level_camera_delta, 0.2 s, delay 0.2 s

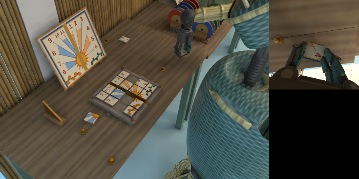R 286 1025 1241, 0 100 0, 86 0 51, 56. Base. Camera 1095, 0 74 67, 100 0 0

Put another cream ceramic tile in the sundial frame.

R414488444499432500498
